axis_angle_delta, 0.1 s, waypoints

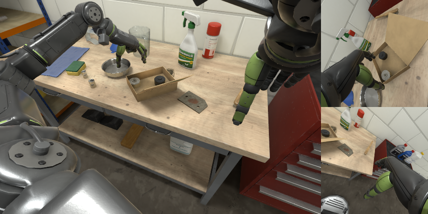R 357 60 305, 0 0 -100, 100 0 0, 96, tips 15 -12 123, 21 106 124, 4 106 125, -13 107 122, -28 104 102. L 486 517 151, 10 11 -99, -86 51 -3, 90, tips 15 6 124, 24 -100 125, 6 -99 125, -10 -40 66, -22 -39 59. Camera 86 53 507, 55 43 -72, 62 -79 0

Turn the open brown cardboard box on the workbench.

right position: -0.1 0.0 0.0
left position: 4.2 2.3 -3.8; rotation: 0.26 -0.15 -0.96 11.8; gripper: 8.9; thumb: 0.0 0.0 0.0; index: 0.0 0.0 0.0; middle: 0.0 0.0 0.0; ring: 0.0 0.0 0.0; little: 0.0 0.1 0.1
